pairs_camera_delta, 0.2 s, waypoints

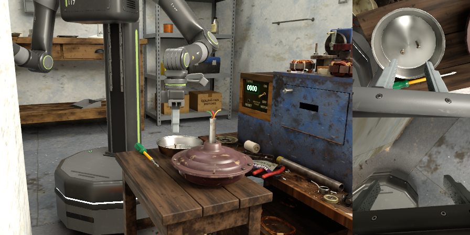R -678 -85 1135, 0 98 21, -93 -8 36, 110. L -4 30 997, -2 98 18, 6 18 -98, 46. Camera 778, 0 -98 -21

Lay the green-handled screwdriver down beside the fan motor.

R: position x=+0 y=+0 z=+0 rotation rx=-0.1 ry=+0.0 rz=-0.1 | L: position x=-89 y=+9 z=+20 rotation rx=+6.8 ry=+39.3 rz=+17.8
